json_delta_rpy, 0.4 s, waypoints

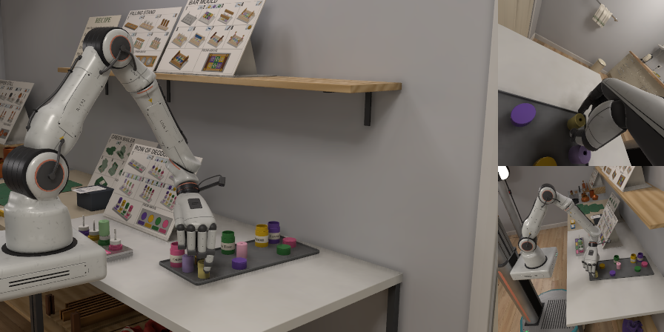R 490 -35 46, -1 -4 -100, -28 -96 4, 23, tips 21 35 176, 22 98 178, 9 61 105, -14 57 94, -30 55 85. Base. Camera -337 -1416 626, 57 80 -19, 82 -58 1

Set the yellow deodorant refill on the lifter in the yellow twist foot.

{"arm": {"position": {"x": -1.1, "y": 0.7, "z": 0.5}, "grip": 0.14, "thumb": {"thumb_x": 0.0, "thumb_y": 5.0, "thumb_z": 0.0}, "index": {"index_x": -1.0, "index_y": -5.0, "index_z": 0.0}, "middle": {"middle_x": -0.1, "middle_y": 0.2, "middle_z": 0.3}, "ring": {"ring_x": -0.1, "ring_y": 0.1, "ring_z": 0.0}, "little": {"little_x": 0.4, "little_y": -0.1, "little_z": 0.0}}, "base": {"forward": -0.1, "left": 0.0, "turn_left": 0.0}}
